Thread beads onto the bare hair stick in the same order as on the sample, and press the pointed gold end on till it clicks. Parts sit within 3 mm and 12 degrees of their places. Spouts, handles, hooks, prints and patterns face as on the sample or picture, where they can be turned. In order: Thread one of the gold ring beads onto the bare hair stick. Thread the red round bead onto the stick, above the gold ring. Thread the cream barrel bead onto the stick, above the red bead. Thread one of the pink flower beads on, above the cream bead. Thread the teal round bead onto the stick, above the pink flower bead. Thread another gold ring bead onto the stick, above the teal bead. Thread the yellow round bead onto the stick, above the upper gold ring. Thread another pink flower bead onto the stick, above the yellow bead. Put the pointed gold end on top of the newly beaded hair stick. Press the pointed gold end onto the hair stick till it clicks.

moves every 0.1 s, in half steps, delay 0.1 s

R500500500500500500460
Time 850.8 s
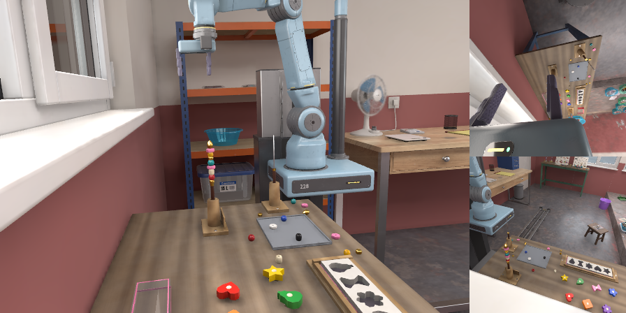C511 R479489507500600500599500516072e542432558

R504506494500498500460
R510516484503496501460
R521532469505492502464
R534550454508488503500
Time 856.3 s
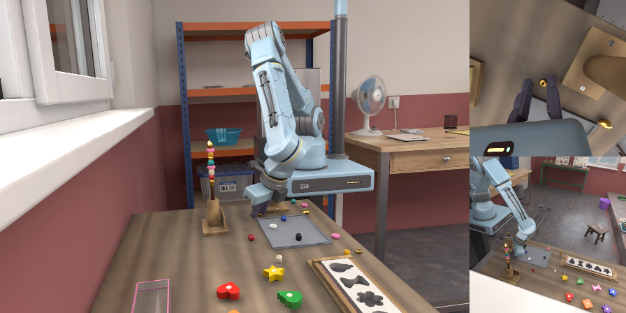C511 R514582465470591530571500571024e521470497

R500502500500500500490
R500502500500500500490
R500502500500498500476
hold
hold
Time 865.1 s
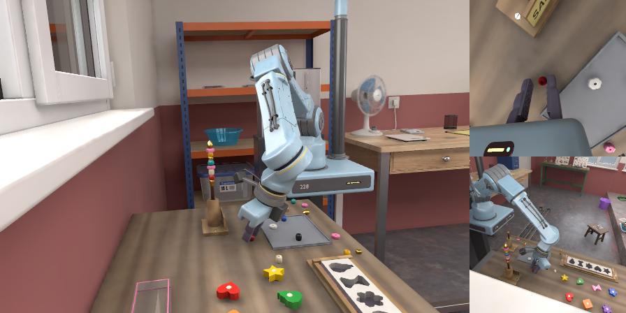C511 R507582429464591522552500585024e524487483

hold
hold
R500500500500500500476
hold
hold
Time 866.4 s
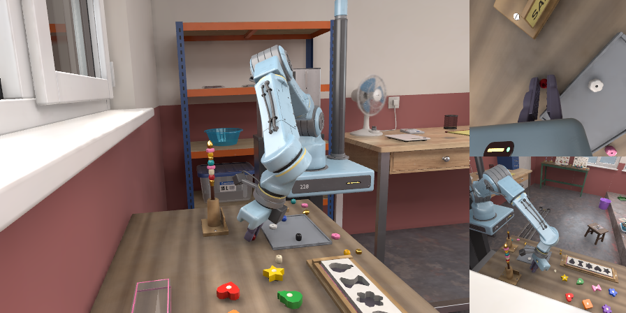C511 R507581429464591522552500585012e524487484

R534426522
R543418533
R547418540
R547420547500502500500e520430548
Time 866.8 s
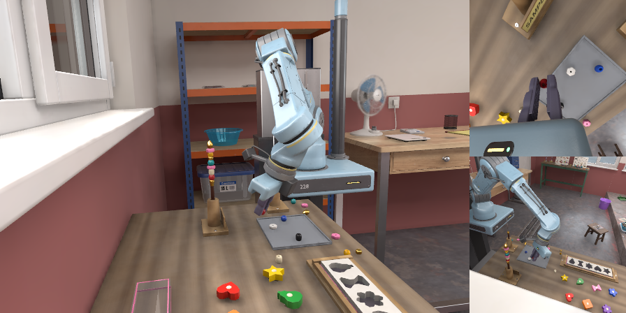C511 R516564434464591521552501585012e530470492

R545424552
R546428558
R545430561502502499500
R540432565
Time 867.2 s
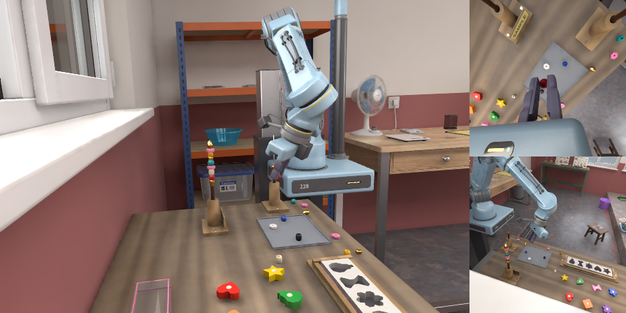C511 R524549445464591521553501585012e534459501

R536432569
R526436576
R512444580
R493456587502502499500
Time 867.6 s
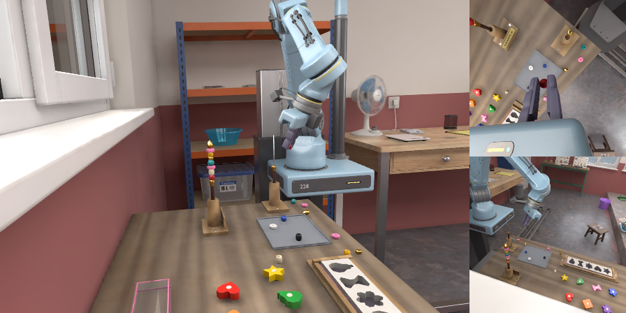C511 R532533462464591522553501585012e542442522

R481468583
R474484560500502500500
R476498535
R483502516
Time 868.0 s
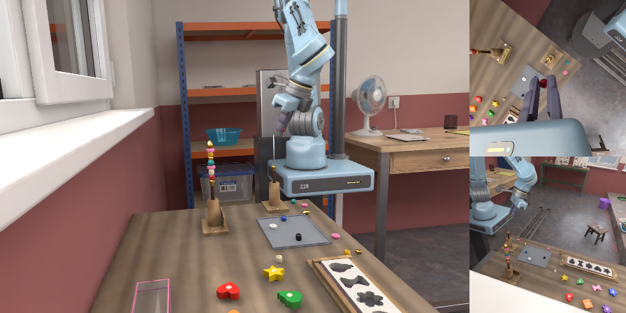C511 R529527476464591522554501584012e545437533

R492500506
R498500501
hold
hold
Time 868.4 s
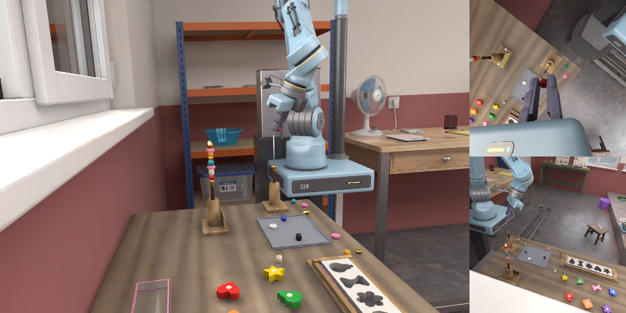C511 R527528479464591523554500584012e545436535

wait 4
R492504506
R485510511
R486512508
R495512502
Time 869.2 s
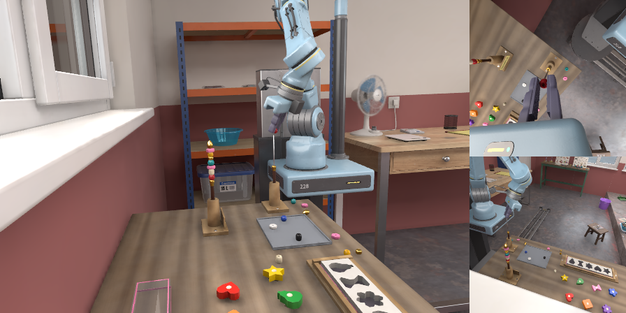C511 R525529480464591523554500584012e544436535

R498510501
R498510501e489504496
R500506500
hold
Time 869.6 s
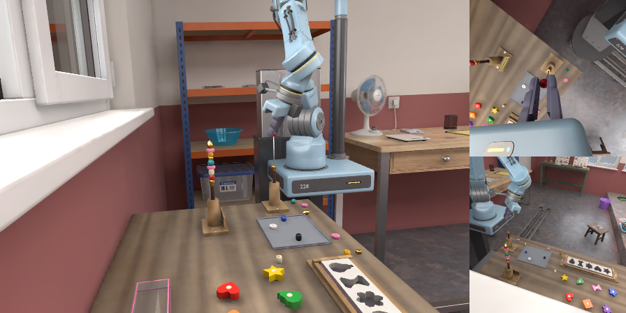C511 R524531480464591523554500584012e543437534

hold
hold
R500514500
R500530500
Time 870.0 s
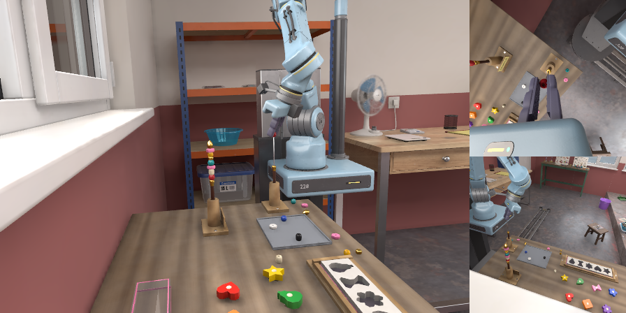C511 R524532480464591522554501584012e543437534

R500546500
R500554500
R500560500
R500556500
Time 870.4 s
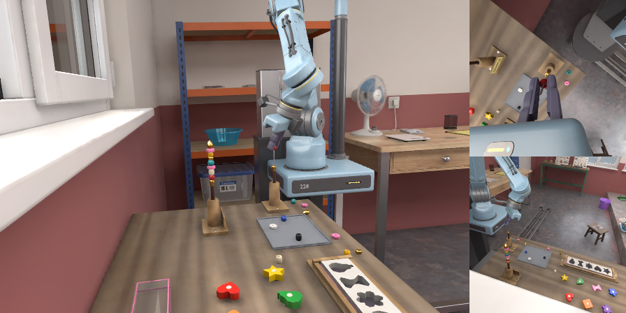C511 R524544480464591523554500584012e539441527

R500546500
R500532500500500500511
R500516500
hold
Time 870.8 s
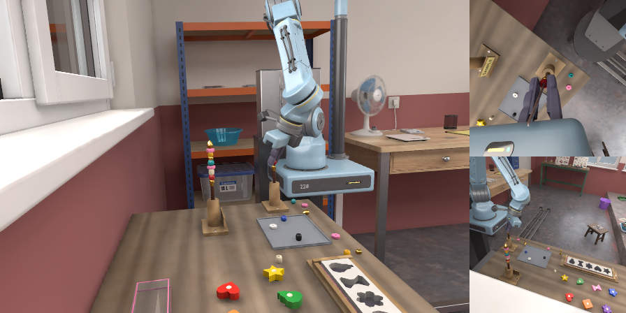C511 R524551480464591523554500584014e537443522

hold
hold
hold
R514492496
R528482489
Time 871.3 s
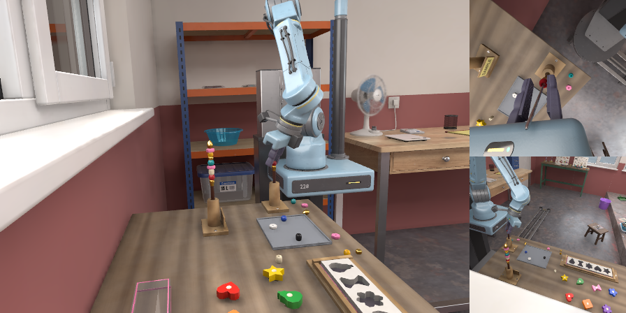C511 R524551480464591523554500584024e536444522

R540472471500498500500
R543468450500494500500
R541476426500492500500e504518465
R529486410500492500500
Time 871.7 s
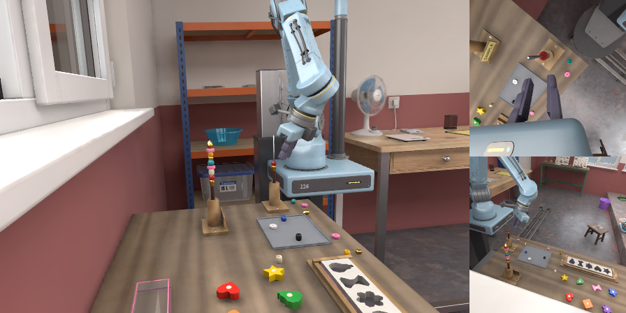C511 R533545472464591522552500586024e540443521

R514500399500490500500
R504508397500488500500
R491516399500488500500
R485520399500488500500
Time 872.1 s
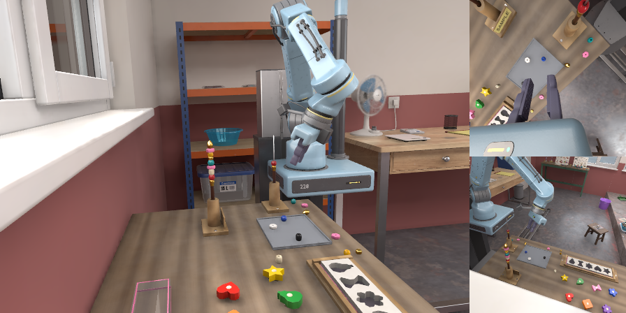C511 R536545450462591519545500589024e540451508

R481526401500486500500
R478530402498486501500
R475538406497488499500e490572439
R471544408500488500500
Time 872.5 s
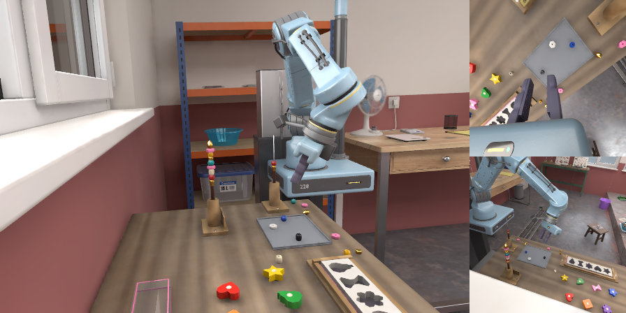C511 R532552426461591515535500593024e539469490

R468552414500488500500
R470558419498490501500
R468564429498490501500
R469568442498492501500
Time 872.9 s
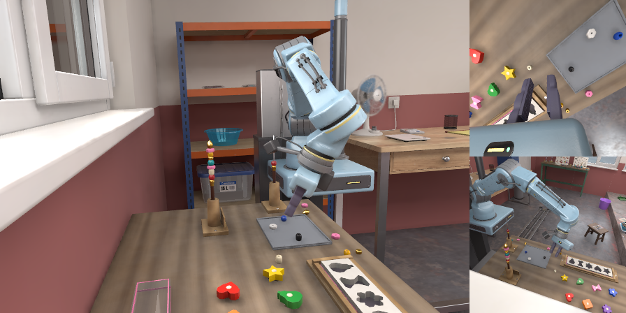C511 R526562410460591512529500596024e539483480

R475556463498494501500
R484540483
R491520495500498500500
R495508498500498500500
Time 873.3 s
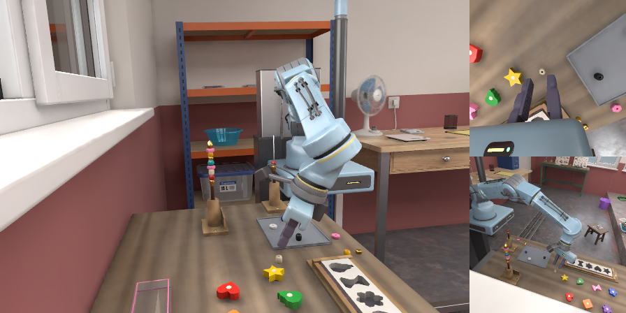C511 R522573403459591511526500597024e539497474

hold
R500502500
hold
hold
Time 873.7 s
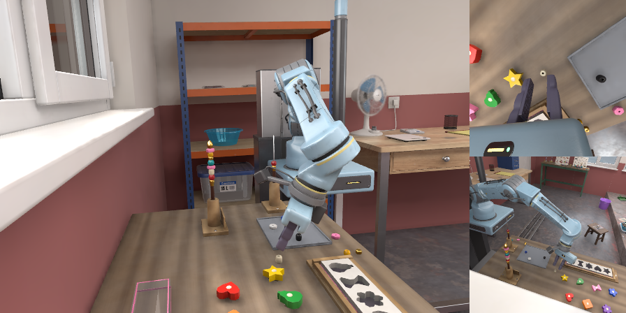C511 R521574403459591510525500597024e538498474

hold
R497510499
R494522501
R491530500
R491530500
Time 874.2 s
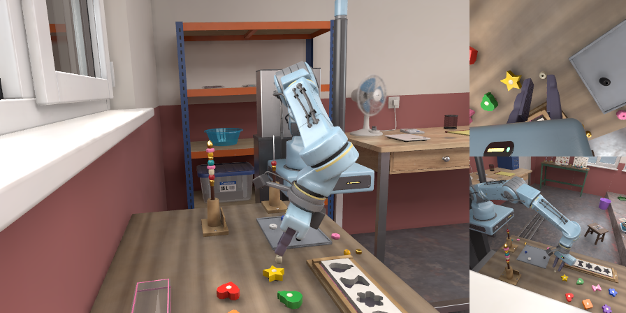C511 R520577403459591510525500597024e538499473

R492526501
R495520502
R498510501
hold
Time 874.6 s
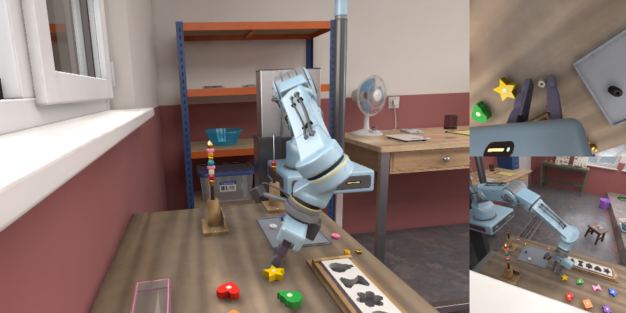C511 R519582403459591510525500597024e537502472

hold
R500500500500500500476
hold
hold
hold
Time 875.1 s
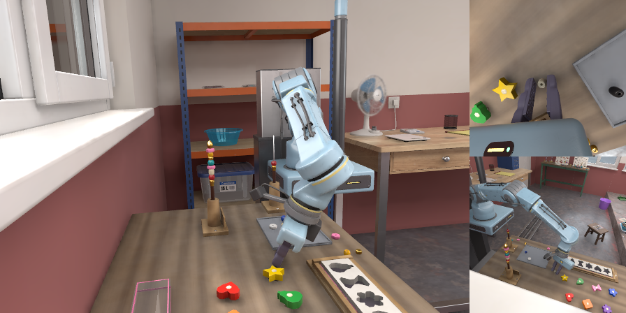C511 R519582403459591510525500597014e537503472

hold
hold
hold
hold
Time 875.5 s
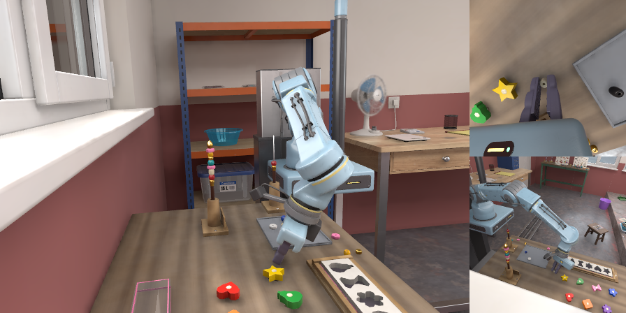C511 R519582403459591510525500597011e537503472

R504484500
R511464504e499476507
R519440518e497446519
R523428536500498500500e499420531
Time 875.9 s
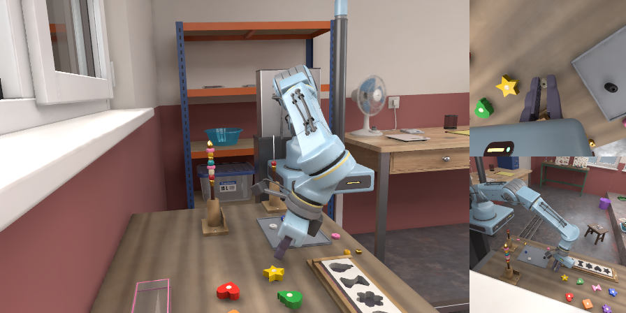C511 R520578403459591510525500597011e537500473

R525422555e496404546
R521430570e492404554
R515436581502498499500
R511442587
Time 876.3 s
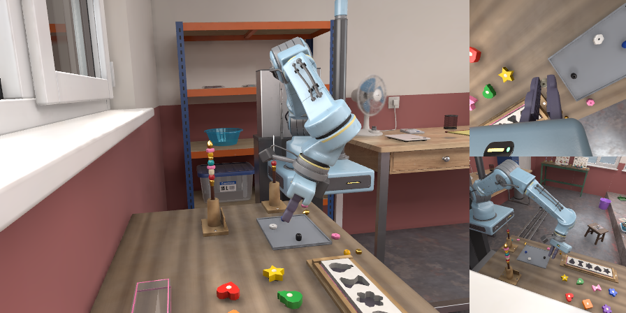C511 R525561417459591509523501597011e536475486

R508448591
R506450592
R505450592
R505450592e501432579
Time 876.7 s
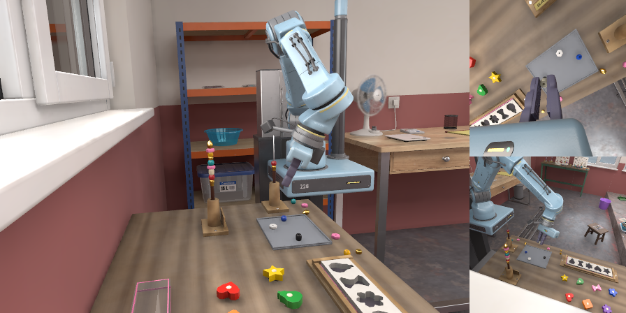C511 R527551434459591509522500597011e535462497

R505450592e504436582
R502452591e511438583
R503452593e520440588
R502452591e527446589
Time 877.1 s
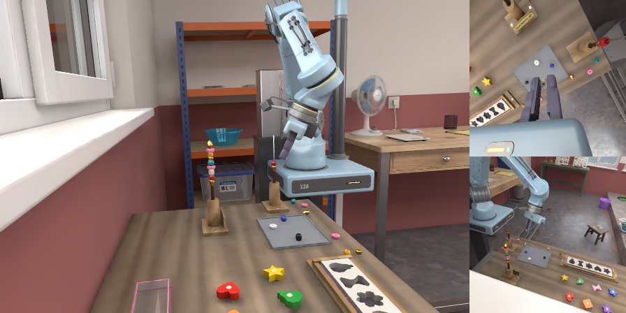C511 R528539457459591509523500597011e538444520

R500454588e532452591
R497458585500500500500e535458587
R494472564
R492484541
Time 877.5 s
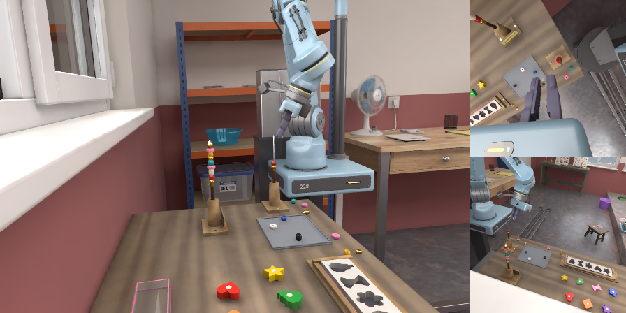C511 R528530473459591509522501597011e544436535

R495494518
R496496506
R498498501
hold
